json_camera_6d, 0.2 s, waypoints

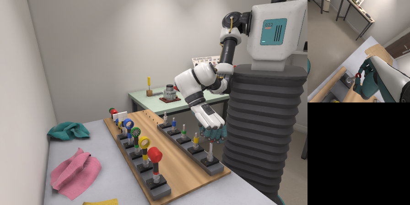R 197 136 607, 4 94 34, 60 25 -76, 6, tips 18 32 106, 18 60 108, 6 45 62, -10 43 56, -22 41 51. Base. Camera 459, -4 -94 -34
{"arm": {"position": [0.197, 0.136, 0.607], "rotation": [0.799, -0.231, 0.555, 0.600, 0.246, -0.761], "gripper": 0.006, "thumb": [0.018, 0.032, 0.106], "index": [0.018, 0.060, 0.108], "middle": [0.006, 0.045, 0.062], "ring": [-0.010, 0.043, 0.056], "little": [-0.022, 0.041, 0.051]}, "base": [0.000, 0.000, 0.000]}

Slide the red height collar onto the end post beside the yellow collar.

{"arm": {"position": [0.197, 0.136, 0.607], "rotation": [0.799, -0.231, 0.555, 0.600, 0.246, -0.761], "gripper": 0.000, "thumb": [0.017, 0.036, 0.104], "index": [0.020, 0.052, 0.104], "middle": [0.006, 0.045, 0.063], "ring": [-0.010, 0.043, 0.056], "little": [-0.021, 0.041, 0.051]}, "base": [0.000, 0.000, 0.000]}
